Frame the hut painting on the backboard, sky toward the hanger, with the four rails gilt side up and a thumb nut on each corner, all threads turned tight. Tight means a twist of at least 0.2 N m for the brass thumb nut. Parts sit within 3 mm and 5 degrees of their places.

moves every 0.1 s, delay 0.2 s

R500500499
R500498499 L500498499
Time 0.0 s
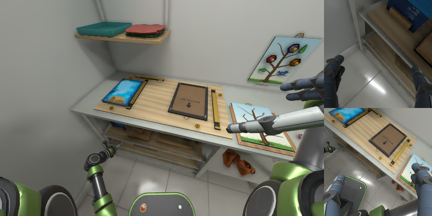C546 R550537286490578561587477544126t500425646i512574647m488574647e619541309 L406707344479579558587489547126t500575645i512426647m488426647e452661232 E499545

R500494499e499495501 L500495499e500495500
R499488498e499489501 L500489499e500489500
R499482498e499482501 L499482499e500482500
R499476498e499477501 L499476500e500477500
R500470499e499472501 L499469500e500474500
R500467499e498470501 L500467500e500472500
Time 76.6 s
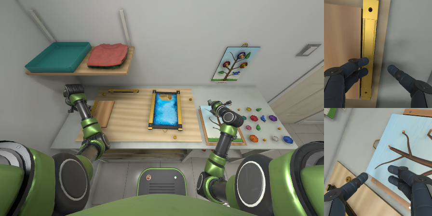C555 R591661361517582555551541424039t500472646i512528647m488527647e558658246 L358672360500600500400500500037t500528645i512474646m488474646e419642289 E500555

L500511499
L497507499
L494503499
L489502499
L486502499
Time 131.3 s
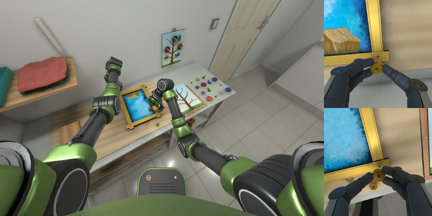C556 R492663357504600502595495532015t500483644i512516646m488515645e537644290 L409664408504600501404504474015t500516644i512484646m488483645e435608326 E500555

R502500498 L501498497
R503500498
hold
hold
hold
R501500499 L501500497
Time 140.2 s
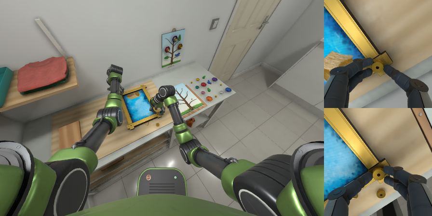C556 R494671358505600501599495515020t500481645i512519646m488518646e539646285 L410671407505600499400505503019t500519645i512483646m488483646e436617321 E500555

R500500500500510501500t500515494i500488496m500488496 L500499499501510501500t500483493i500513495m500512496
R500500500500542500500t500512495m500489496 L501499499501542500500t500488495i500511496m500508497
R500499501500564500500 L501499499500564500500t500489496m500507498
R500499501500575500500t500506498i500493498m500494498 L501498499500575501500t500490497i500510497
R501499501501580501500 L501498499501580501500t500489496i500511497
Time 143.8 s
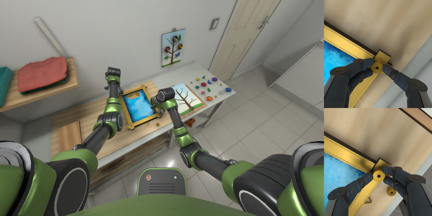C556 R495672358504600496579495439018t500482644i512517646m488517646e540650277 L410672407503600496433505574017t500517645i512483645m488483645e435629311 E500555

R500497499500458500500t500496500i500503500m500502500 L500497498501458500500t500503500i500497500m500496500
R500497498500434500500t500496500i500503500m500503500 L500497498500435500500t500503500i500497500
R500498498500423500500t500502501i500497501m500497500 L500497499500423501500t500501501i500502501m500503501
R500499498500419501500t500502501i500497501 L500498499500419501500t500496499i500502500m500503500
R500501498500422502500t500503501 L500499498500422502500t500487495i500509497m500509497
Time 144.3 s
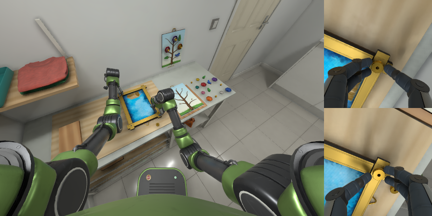C555 R494671358505600498592495462025t500478644i512520646m488521646e540649281 L410671406504600497416505554024t500521645i512480646m488480646e436625315 E500555

R500500499500443502500t500501500m500499500 L499499498500443502500t500499500i500501500m500501500
R500500499500472502500t500506498i500494498m500495498 L500498498500472502500t500493498i500506499m500506499
R500499500500510501500t500511496i500490497m500491497 L501498499500510501500t500486494i500512496m500512496
R500500500500542500500t500511496m500490497 L501499499500542500500t500482492i500515494m500515494
R500499500500564500500t500508497i500493497m500492497 L501499499500564500500t500485493i500512495m500512495
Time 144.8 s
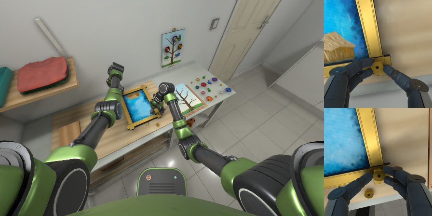C556 R494671358504600502592496538018t500482645i512517647m488517646e539645288 L410672406504600500402504479017t500518644i512483646m488484646e436613323 E500555

R500499501500575500500t500506498i500495498m500494498 L501499499501575500500t500486495i500512496m500511496
R500499501501579501500t500505499i500496499 L501498499501580501500m500510496
R500499501501577501500t500504499i500496499m500495499 L500498500502578501500t500490497i500508498m500508498
R500498500502558501500t500501500i500499500m500498500 L500498500502559501500t500496498i500503499m500502499
R500498500502531501500t500499500i500501500m500501500 L499498500502532501500t500500499i500499500m500499500
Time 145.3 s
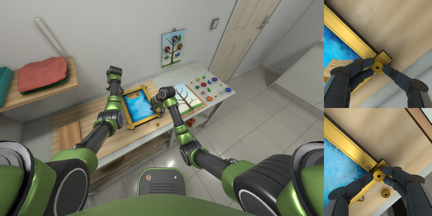C556 R494672358505600497590494456017t500483645i512516646m488517646e540650279 L411672407504600496420506559016t500518644i512484646m488485645e435628312 E500555

R500498499501492501500t500498500i500502500m500502500 L499497499501492501500t500502500i500498500m500498500
R499498498501458500500t500497499i500503499m500503499 L499497499501458500500t500503500i500497500m500497500
R500498498500434500500t500496500i500503500m500504500 L500497498500434500500t500503500i500497499
R500498498500423500500t500497500i500503500m500503500 L500497499500423501500m500498500
R500499499500419501500i500503500m500502500 L500499499500419501500t500500499
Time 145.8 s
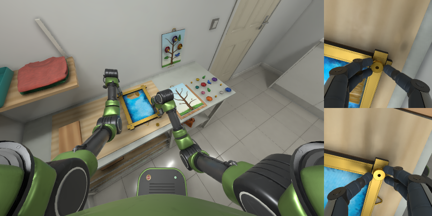C555 R494671358504600497583495444023t500480644i512520646m488520646e540650279 L410671407503600497428505570022t500521644i512481646m488481646e435627313 E500555

R501500499500422502500t500498501i500503500m500502500 L500499498500422502500t500501501i500498501m500496500
R500500499500442502500t500498501 L499499498500442503500t500502501i500498501
R500499499500466502500 L500498497500466503500t500503501i500498501m500497500
R500499498500485501500t500499500 L500498497t500502501
Rt500499500
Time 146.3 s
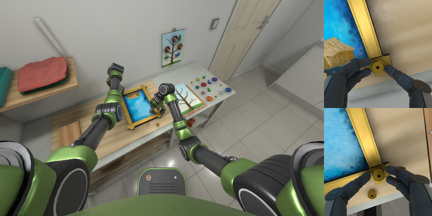C556 R494672358504600501593496536030t500476645i512523647m488523647e539645288 L410672406504600500402504481028t500523644i512478646m488478646e436612324 E500555

Li500499500
Lt500501500m500499500
Rt500504500i500496500m500496500 Lt500496500i500504500m500503500
R501500499500501500500t500505500i500495500m500495500 Lm500504500
R502499499500502500500t500505500i500495500m500495500 L501499498500501499500t500496500i500504500
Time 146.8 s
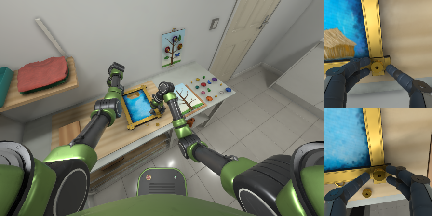C556 R494671358503600502590496544031t500475645i512524647m488524647e538645289 L410671406503600500404503474031t500525645i512476646m488477646e436611324 E500555

R502499498t500502500i500498500m500498500 L501499498500502499500t500496500i500504500m500504500
R502499499500506500500t500506498i500496499m500496499 L501499498500506500500t500499500i500501500m500499500
R501500499500524500500t500512496i500491497m500491497 L501499499500524500500t500494498i500504499m500504499
R501500500500546500500t500512496i500490497m500490497 L501499499501546500500t500488495i500509497m500509497
R501499500500565500500m500492497 L501499500501565500500t500486495i500511497m500511497
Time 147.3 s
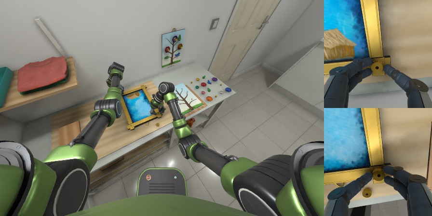C556 R494672358504600501593496537018t500482645i512517646m488517646e539645288 L410672406504600500402504481020t500519645i512482646m488481646e437613323 E500555

R501499500501575500500 L501498500501575500500
R501499500501580500500t500511496 L501498500501580501500t500487495
R500499501501577501500t500508497i500494498m500495498 L500498500501577501500t500490496i500508497m500507498
R500499501502558501500t500503499i500498499m500498499 L500498500502558501500t500497499i500503499m500502499
R500499500502531501500t500499500i500501500m500501500 L499497500502531501500t500501500i500499500m500499500
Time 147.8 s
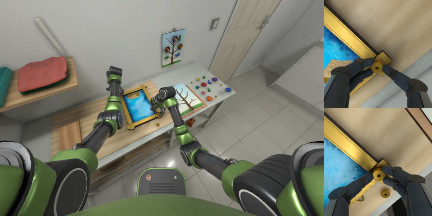C556 R495672358505600497589494456017t500483645i512517646m488516646e541650278 L411672407504600496420505560016t500517644i512484646m488484646e436628312 E500555

R500498499501492501500t500497500i500502500m500502500 L499497499501492501500t500502500i500498500m500498500
R500497498500458500500t500496500i500503500m500503500 L499496498500458500500t500503500i500497500m500497500
R500497498500434500500t500496500i500504500m500504500 L500497498500434500500t500504500i500497500m500497500
R500498498500423500500t500503501i500497500m500498501 L501497498500423500500t500498501i500502500m500499500
R500499499500419501500t500507498i500494498m500495499 L501499499500419501500t500494499i500506499m500506499
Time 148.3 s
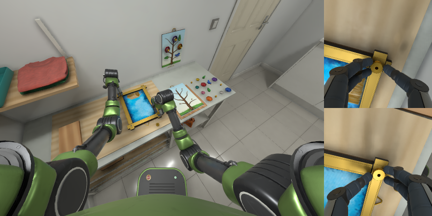C555 R495671358504600497583495444023t500479645i512520646m488520646e541650279 L410671406503600496428505570023t500520644i512481646m488480646e436627313 E500555

R501500499500422502500t500501500i500498500m500498500 L500499498500422502500t500485495i500513496m500513497
R500500499500443502500t500504498i500498499m500498499 L499499498500443503500t500501500i500500501m500501500
R500500499500472502500t500511496i500492498m500492498 L500498498500472502500t500494498i500506498m500502499
R500500499500510501500t500518492i500486495m500487495 L500499499500510501500t500487495i500512496m500508497
R500500500500542500500t500517493m500486495 L500500500500542500500t500484493i500514494m500511496
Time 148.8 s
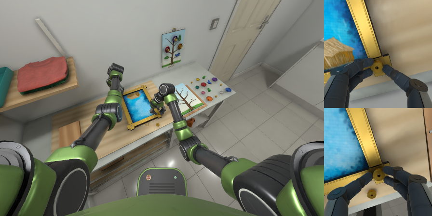C556 R495672357504600502593495536019t500482644i512518646m488518646e539645288 L410672406504600500402504482019t500518644i512482647m488482646e436613323 E500555

R500500500500564500500t500514495i500489496m500488496 L500499501501564500500t500485494
R501499501500575500500 L501499500501575500500t500487495i500513495
R501500500501580501500 L501499500501580501500m500509497
R500499500501578501500t500510496i500492497m500491497 L501499500501577501500t500491497i500509497m500507498
R500499500502559501500t500504499i500497499m500497499 L500498500502558501500t500497499i500503499m500502499
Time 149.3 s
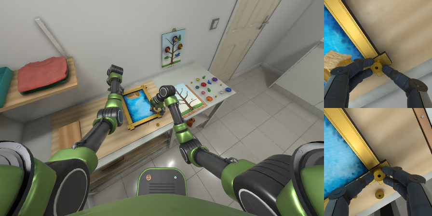C556 R495672358505600498597494477016t500484644i512516645m488517646e540649281 L410672407505600497409505541016t500516644i512483646m488483645e436626314 E500555

R500499500502532501500t500499500i500501500m500501500 L500498500502531501500t500501500i500499500m500499500
R499498499501493501500t500498500i500502500m500502500 L500498499501492500500t500502500i500498500m500498500
R499498498501459501500t500497500i500503500m500503500 L500497498500458500500t500503500i500497500m500497500
R500497498500435501500t500497500i500503500m500503500 L500497498500434500500i500497500m500497500
R501498498500424501500 L500497498500423501500
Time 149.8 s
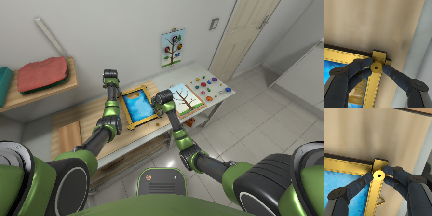C555 R494671358503600497573495432020t500481644i512519646m488519646e540650278 L410671407502600496440504580020t500519644i512481646m488481646e435629311 E500555

R501499499500419501500i500502500m500502500 L500499498500419502500t500502500i500497500
R501500499500422502500t500498500i500502500m500502500 L500499498500422502500t500503500m500498500
R499500499500441502500t500497501i500502501 L499499498500442502500t500503501i500498500m500498501
Rt500497501m500502501 L499498498500466502500t500503501
hold
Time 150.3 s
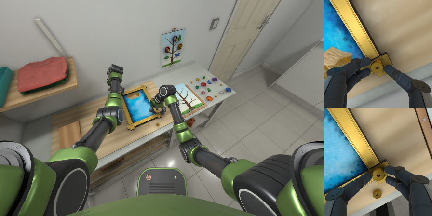C556 R495672357505600501597495524027t500478644i512522646m488522646e539646287 L410672406505600500400505494028t500522644i512477646m488478646e436614322 E500555

Ri500501500
Rt500499500
hold
Rt500504500i500495500m500495500 Lt500497500i500503500m500504500
R502500499m500494500 L502499498t500496500i500504500m500505500
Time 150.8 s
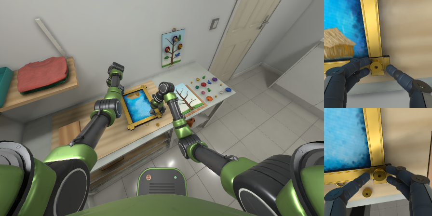C556 R494672357503600501590496543031t500475645i512524647m488524647e539645289 L410671406504600500404504474031t500524645i512477646m488476647e436611324 E500555

R503499498500501500500t500504500i500495500m500494500 L503499498501501500500t500496500m500505500
R503499498500502500500t500504501i500496500m500496500 L503499498500502500500t500496500i500504500m500505500
R502499498500506500500t500505499i500496499m500495499 L502499498500506500500t500500501i500500501m500501500
R501500499501525500500t500511496i500491497m500491497 L501499499500525500500t500495498i500504499m500505498
R500500500501546500500t500512495i500491497m500490496 L501499499500546500500t500488496i500509497m500510497
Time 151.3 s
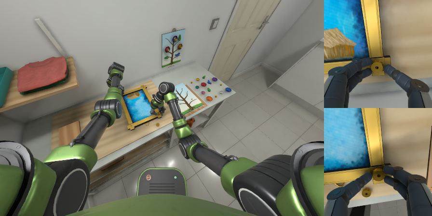C556 R495672357504600501591496542020t500480646i512518647m488518647e539645288 L411672406504600500403504475021t500520645i512481646m488482647e436612324 E500555

R500500500501565500500t500509496i500493497m500493497 L501499499501565500500t500492497i500507498m500507498
R500499501500575500500t500507497i500494498m500495498 L501498499501575500500t500492498
R501499501500579501500 L501498499501579501500t500492497m500506498
R500499501501577501500t500506498i500496499m500496499 L500498500501577501500t500493498i500504499m500505499
R500499500502558501500t500502500i500499500m500498500 L500498500502558501500t500497499i500501499m500501499
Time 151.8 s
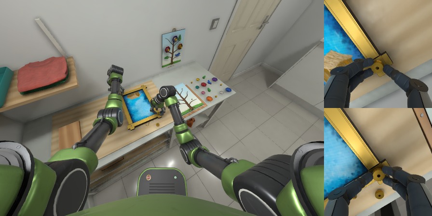C556 R495672358505600498597495476017t500482644i512516646m488516646e541649280 L411672406505600497409505541017t500518645i512483646m488484646e436626314 E500555

R500498500502531501500t500499500i500501500m500501500 L500498500502531501500t500501500i500499500m500499500
R500498499501492501500t500498500i500502500m500502500 L500497499501492500500t500502500i500498500m500498500
R500497499500458500500t500497500i500503500m500503500 L500496499501458500500t500503500i500497500m500497500
R500497498500434500500t500496500i500504500m500504500 L500496498500435500500t500504500i500496500m500496500
R501498498500423500500t500503501i500497500m500498500 L500497499500423501500t500497500i500503500m500502500
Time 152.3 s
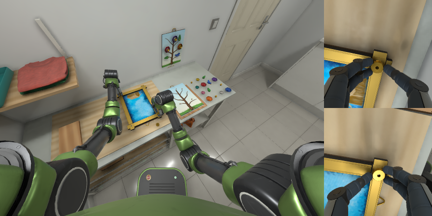C555 R495672358503600497578495437022t500480645i512519646m488519647e541651277 L411671406503600496435505576022t500520645i512481646m488482646e435629311 E500555

R501499498500419501500t500504499i500496499m500496499 L500499499500419501500t500493498i500506499m500506499
R501500498500422502500t500512496i500489497m500489497 L500500498500422502500t500498500i500502500m500502500
R500500498500443502500t500502500i500499500m500499500 L500499498500443502500t500497499i500502499m500502499
R500500499500471502500t500509497i500494498m500495498 L500499497500472502500t500490496i500507497m500508497
R500500499500510501500t500516494i500488496m500489496 L500498498500510501500t500485494i500511496m500511496
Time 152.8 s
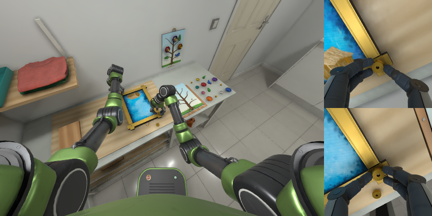C556 R495672357505600501595495531018t500482644i512517646m488516646e539646286 L411672406505600500401505487020t500520645i512482646m488483646e437615322 E500555

R500500500500542500500m500488495 L500499499500542500500t500489496i500508497m500508497
R500500500500564500500t500514495m500489496 L501498500500564500500i500508498
R500499501500575501500t500512496i500490497 L501498500501575500500i500509498
R500499501501579501500t500511496i500491497m500490497 L501498500501580501500t500488496i500510497m500508497
R500499501501577501500t500508497i500493498m500493498 L500498500502578501500t500490497i500508498m500507498
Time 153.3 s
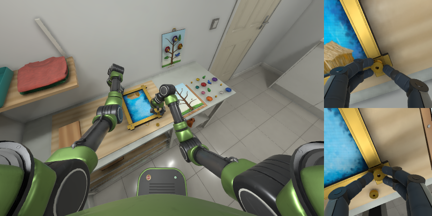C556 R495672357505600499600495497016t500483644i512516646m488516646e541648282 L411672406505600498402505521016t500518644i512483646m488485645e437623316 E500555

R500499501502558501500t500503499i500498499m500498499 L500498500502559501500t500496499i500502499m500502499
R500499500502531501500t500499500i500501500m500501500 L499498499502532501500t500501500i500499500m500499500
R500498499501492501500t500498500i500502500m500502500 L499497499502492501500t500502500i500498500m500498500
R500498498500458500500t500497500i500503500m500503500 L499496498501458500500t500503500i500497500m500497500
R500497498500435500500t500496500i500503500m500503500 L500496498500435500500t500503500m500497500
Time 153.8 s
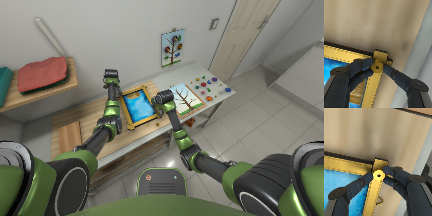C555 R495672358503600497570496428020t500481645i512518646m488518646e540651276 L411672407502600496444504583020t500520644i512482646m488483646e435630310 E500555

R501498498500423501500t500497500m500503500 L501497499500424501500
R501499498500419501500i500503500m500503500 L501499499500420502500t500501500i500498500m500497500
R501500499500422502500t500498500m500503500 L500500499500422502500t500501500i500497500m500497500
R500500499500442502500i500502500 L499499498500442502500t500502501m500497501
R500500499500465502500t500498501 L499498498500465502500m500497501
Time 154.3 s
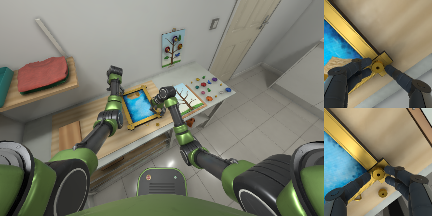C556 R495672357506600500600494504027t500477645i512522646m488522646e540647285 L411672406505600499401505514026t500522644i512479646m488479646e437619320 E500555

Lt500502501
hold
Ri500501500 Li500499500
hold
Rt500504500i500497500m500497500 Lt500496500i500503500m500505500
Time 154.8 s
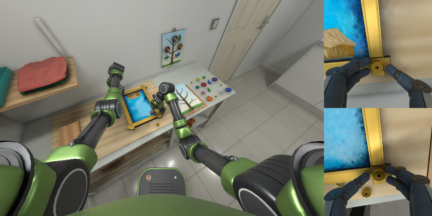C556 R495672357503600502590496544031t500475645i512523646m488523646e539645288 L411672406504600500404504473031t500525646i512477646m488476647e436612324 E500555

R500499499500501500500t500505500i500496500m500496500 L501499498500501500500t500495500i500504500
R501499499500502500500t500505500 L501499498500502500500t500495500m500505500
Rt500504500i500496500m500496500 Lt500496500i500504501m500504500
R501499499500506500500t500501499i500501500m500501500 L501499498501506500500i500504501
R500499500500525500500t500506498i500496499m500497499 L501499499501524500500t500496498i500502499m500503499
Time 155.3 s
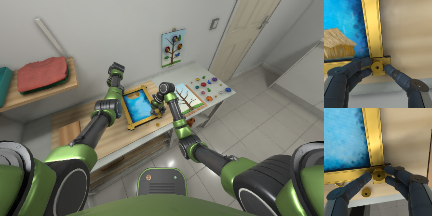C556 R495672357503600501590496543023t500480646i512520646m488520646e539645288 L411672406504600500403504474022t500520646i512480646m488481647e437612324 E500555

R500500500500547500500t500511496i500492498m500493498 L501499499500546500500t500492497i500504498m500506498
R500500501500565500500t500516493i500488496m500488496 L501499500500565500500t500492497i500504498
R501499501501575500500t500512495i500492497m500491497 L501498500500575500500t500492497i500505498
R501499501501579500500i500491498 L501498500501580501500t500491497m500506498
R501498501501577501500t500509497i500493498m500493498 L500498500502577501500t500493498i500504499m500505499
